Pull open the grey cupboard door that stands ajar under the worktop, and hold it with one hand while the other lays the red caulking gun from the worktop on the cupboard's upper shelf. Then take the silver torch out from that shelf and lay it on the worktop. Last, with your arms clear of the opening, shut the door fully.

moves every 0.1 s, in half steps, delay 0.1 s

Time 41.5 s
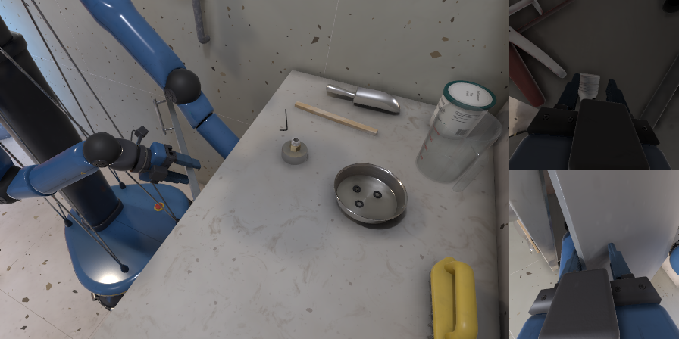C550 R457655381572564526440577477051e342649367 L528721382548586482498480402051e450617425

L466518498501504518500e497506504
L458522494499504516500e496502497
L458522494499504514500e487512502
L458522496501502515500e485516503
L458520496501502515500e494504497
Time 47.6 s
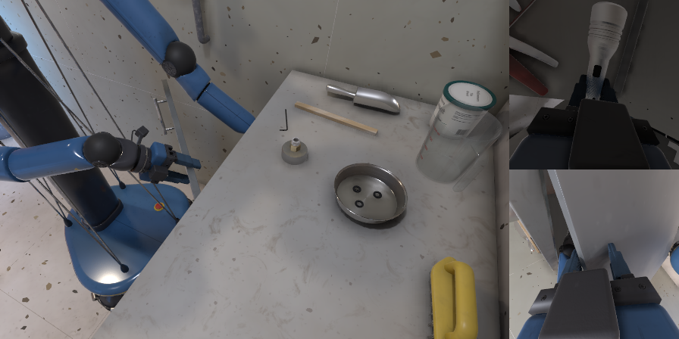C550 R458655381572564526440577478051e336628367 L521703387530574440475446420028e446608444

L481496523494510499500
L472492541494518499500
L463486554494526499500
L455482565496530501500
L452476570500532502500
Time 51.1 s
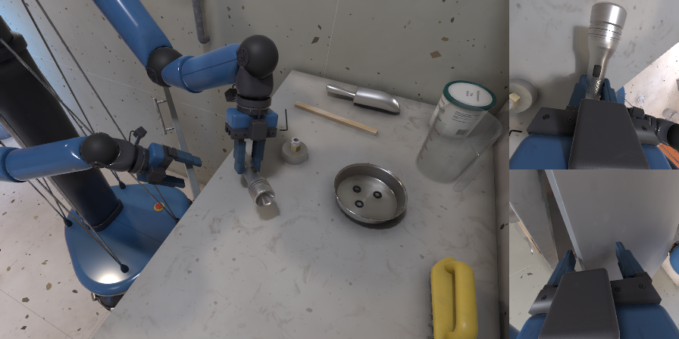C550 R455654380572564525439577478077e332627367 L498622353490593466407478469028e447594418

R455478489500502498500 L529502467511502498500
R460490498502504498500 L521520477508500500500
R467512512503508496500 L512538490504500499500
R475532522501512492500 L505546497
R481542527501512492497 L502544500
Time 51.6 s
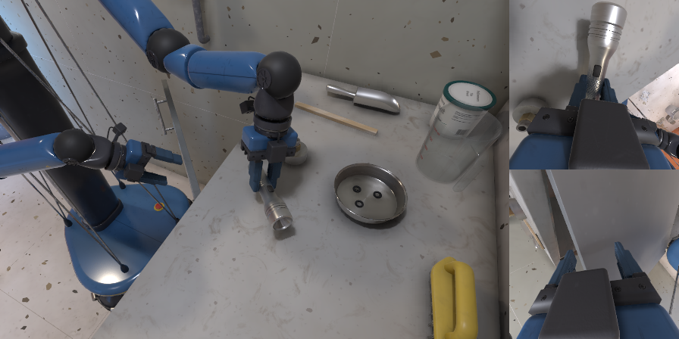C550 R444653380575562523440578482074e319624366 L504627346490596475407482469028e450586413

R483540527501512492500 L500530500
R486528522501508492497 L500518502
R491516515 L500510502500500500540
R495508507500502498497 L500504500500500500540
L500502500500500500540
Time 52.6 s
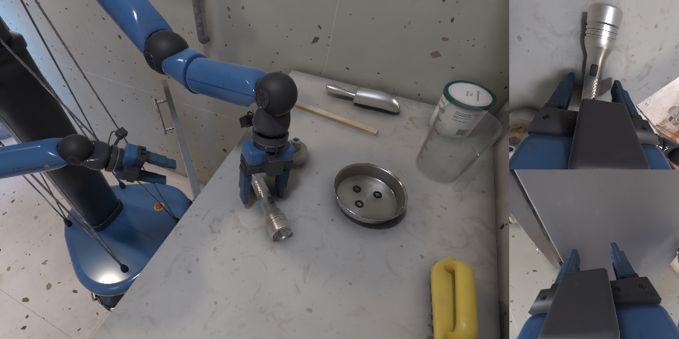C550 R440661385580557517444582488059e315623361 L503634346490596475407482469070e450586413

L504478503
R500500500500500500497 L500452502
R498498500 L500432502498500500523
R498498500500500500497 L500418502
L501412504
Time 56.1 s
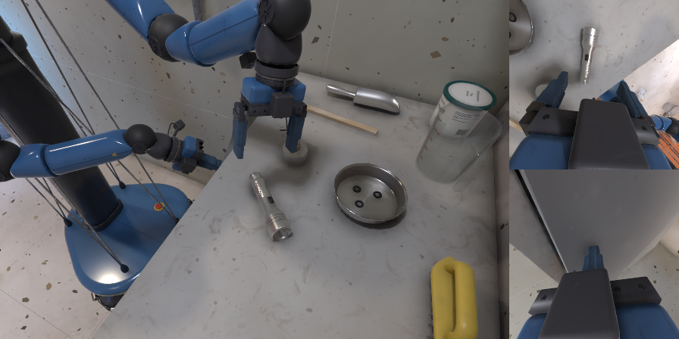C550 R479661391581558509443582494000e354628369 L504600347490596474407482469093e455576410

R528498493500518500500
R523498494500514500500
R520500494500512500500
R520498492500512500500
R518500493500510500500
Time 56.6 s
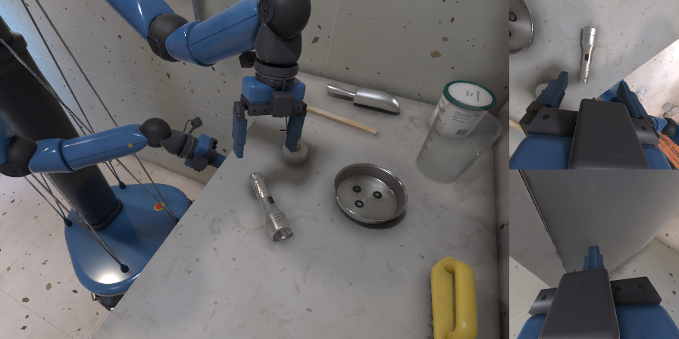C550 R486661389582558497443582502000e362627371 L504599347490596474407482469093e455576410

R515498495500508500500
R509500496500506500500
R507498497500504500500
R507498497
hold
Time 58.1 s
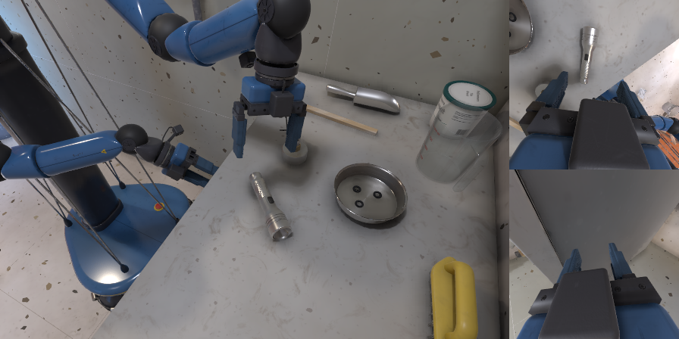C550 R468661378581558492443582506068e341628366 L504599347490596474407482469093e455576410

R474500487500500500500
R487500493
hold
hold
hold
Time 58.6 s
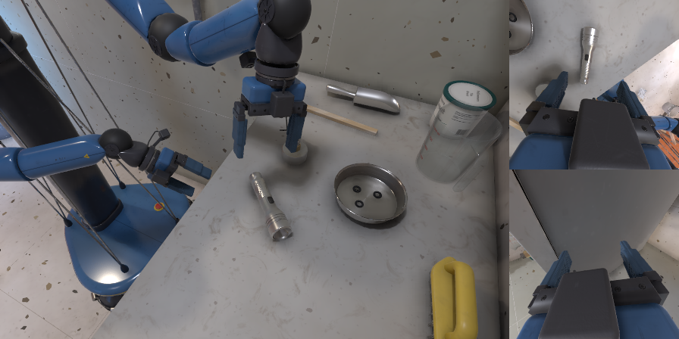C550 R463661376581558492443582506094e337628365 L504599347490596474407482469093e455576410

hold
L498500502
hold
hold
hold
hold
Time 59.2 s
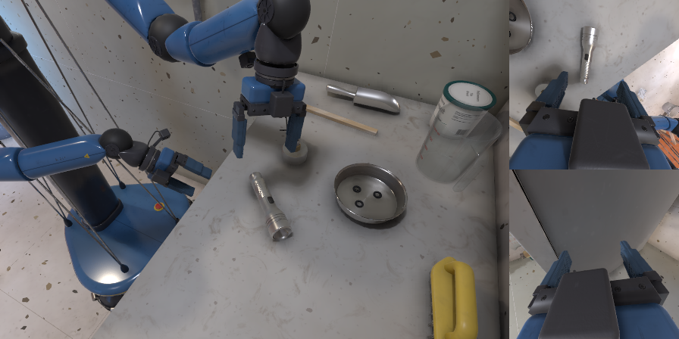C550 R463661376581558492443582506094e337628365 L504600347490596474407482469093e455576410

hold
hold
hold
hold
hold
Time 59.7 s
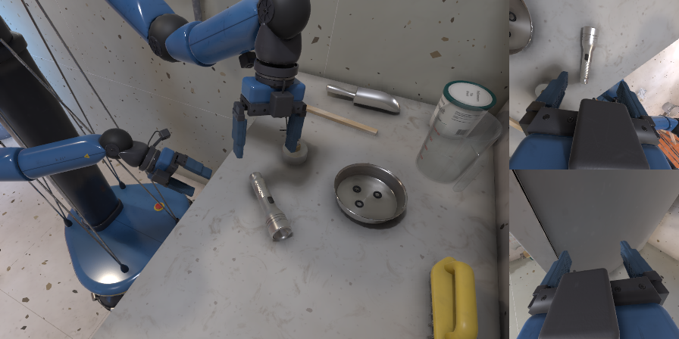C550 R463661376581558492443582506094e337628365 L504599347490596474407482469093e455576410

done
